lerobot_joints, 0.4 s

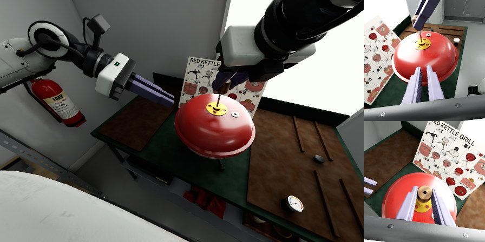R joints 124 25 -91 112 -91 72 65, 469 21 332, 56 29 -77, 46 -89 -1, 32. L joints 86 82 -69 126 -56 54 -29, 410 161 286, 31 -76 -57, -93 -37 0, 13. Torso joints 370. Base. Camera 146 27 501, 66 23 -72, 33 -94 0
{"right_j1.pos": 124.3, "right_j2.pos": 24.9, "right_j3.pos": -91.4, "right_j4.pos": 111.7, "right_j5.pos": -91.2, "right_j6.pos": 71.5, "right_j7.pos": 65.0, "right_grip.pos": 25, "left_j1.pos": 86.0, "left_j2.pos": 82.4, "left_j3.pos": -68.9, "left_j4.pos": 125.8, "left_j5.pos": -56.4, "left_j6.pos": 53.9, "left_j7.pos": -28.6, "left_grip.pos": 10, "t1.pos": 370.3, "forward.pos": 0.0, "left.pos": 0.0, "turn_left.pos": 0.0}

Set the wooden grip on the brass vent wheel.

{"right_j1.pos": 123.5, "right_j2.pos": 24.7, "right_j3.pos": -92.0, "right_j4.pos": 112.6, "right_j5.pos": -92.7, "right_j6.pos": 70.8, "right_j7.pos": 66.2, "right_grip.pos": 16, "left_j1.pos": 86.0, "left_j2.pos": 82.4, "left_j3.pos": -68.9, "left_j4.pos": 125.8, "left_j5.pos": -56.4, "left_j6.pos": 53.9, "left_j7.pos": -28.6, "left_grip.pos": 10, "t1.pos": 370.3, "forward.pos": 0.0, "left.pos": 0.0, "turn_left.pos": 0.0}
